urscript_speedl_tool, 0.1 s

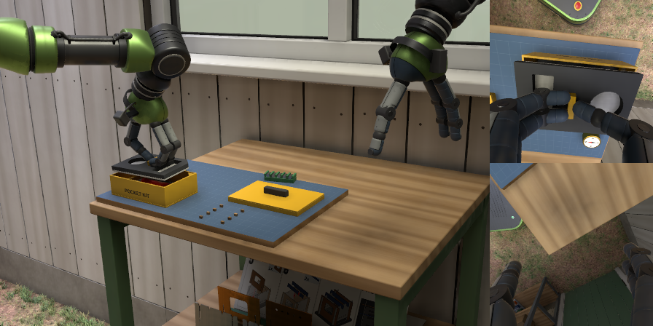R 242 248 866, 0 100 0, 87 0 49, 126, tips 0 -75 146, 12 74 147, -12 74 147. L -192 362 1135, 5 100 2, -83 3 56, 3, tips 0 10 128, 12 -10 130, -12 -10 130. Base. Camera 1237, -1 31 95, 100 4 0

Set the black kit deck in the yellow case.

speedl(in_tool([0.000, 0.000, 0.000, 0.00, 0.00, 0.00]), a=5) # right
rq_move(0) # right
set_thumb([0.000, 0.000, 0.000]) # right
set_index([0.000, 0.000, 0.000]) # right
set_middle([0.000, 0.000, 0.000]) # right
speedl(in_tool([0.006, 0.003, 0.030, 0.00, 0.00, 0.00]), a=5) # left
rq_move(255) # left
set_thumb([0.000, 0.000, 0.000]) # left
set_index([0.000, 0.000, 0.000]) # left
set_middle([0.000, 0.000, 0.000]) # left
set_base([0.000, 0.000, 0.00])
